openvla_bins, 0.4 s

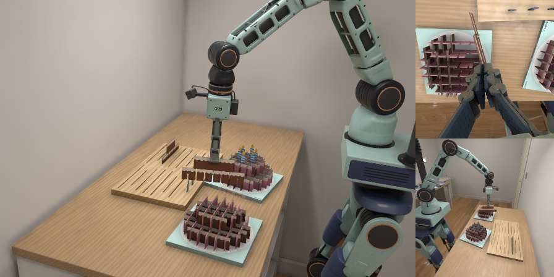R 19 46 1149, -7 92 38, 7 -38 92, 1. Base. Camera 669, 6 -92 -37

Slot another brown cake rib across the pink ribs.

145 152 84 124 172 146 0 128 128 128
